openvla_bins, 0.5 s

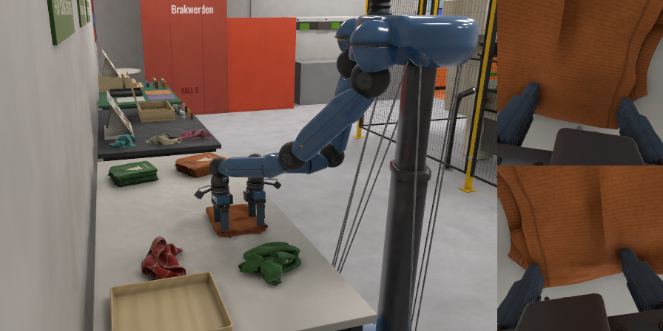R 31 209 1841, 3 97 25, -32 -23 92, 89. L -106 224 1799, 2 97 25, 32 23 -92, 90. Base. Camera 800, 0 -95 -31

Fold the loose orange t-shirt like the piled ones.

130 130 122 128 128 128 243 130 129 122 128 128 127 244 128 128 128
